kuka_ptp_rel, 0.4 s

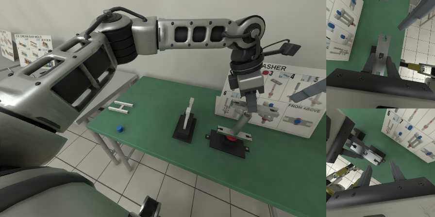R joints 130 52 -112 100 -64 76 -3, 470 -206 294, 23 25 -94, 74 -68 0, 51. L joints 104 8 -94 77 -64 63 -23, 468 -118 230, 1 -50 -87, -100 -3 0, 32. Torso joints 378. Base. Head 24 43. Camera 116 33 456, 67 29 -68, 40 -92 0

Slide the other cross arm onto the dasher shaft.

L: PTP_REL {A1 -0.75, A2 0.13, A3 -0.48, A4 0.46, A5 -0.61, A6 -0.84, A7 0.04}
L: GRIP(21.5)
